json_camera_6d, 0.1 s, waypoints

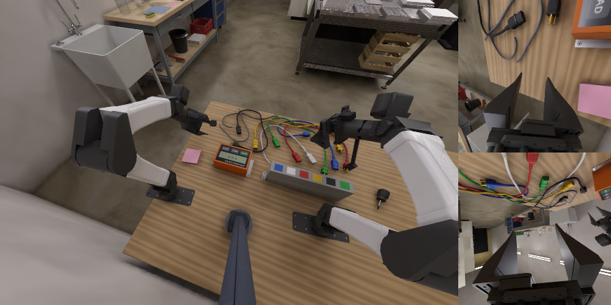R 344 -64 576, -41 -26 87, -84 49 -25, 75. L -97 -111 715, 36 14 92, -40 92 2, 46. Camera 632, 0 -55 -84
{"right": {"position": [0.344, -0.064, 0.576], "rotation": [0.364, 0.833, 0.416, -0.837, 0.489, -0.247], "gripper": 0.075}, "left": {"position": [-0.097, -0.111, 0.715], "rotation": [0.841, 0.378, -0.386, -0.400, 0.916, 0.023], "gripper": 0.046}}

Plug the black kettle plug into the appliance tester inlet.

{"right": {"position": [0.306, -0.093, 0.604], "rotation": [0.489, 0.768, 0.414, -0.709, 0.626, -0.324], "gripper": 0.075}, "left": {"position": [-0.049, -0.124, 0.733], "rotation": [0.635, 0.685, -0.356, -0.735, 0.678, -0.008], "gripper": 0.046}}
